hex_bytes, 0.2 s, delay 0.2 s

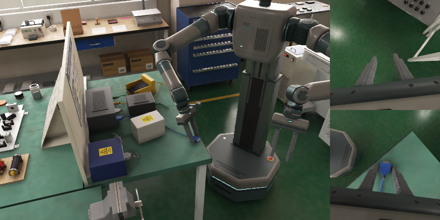R 121 951 1074, 30 93 -20, -56 0 -83, 43. L 439 796 776, -21 91 -37, -87 0 50, 49. Base. Camera 968, -2 58 82, 100 4 0

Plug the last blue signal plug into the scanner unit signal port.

800800800800800800F9E8008008008008008009E6800800800
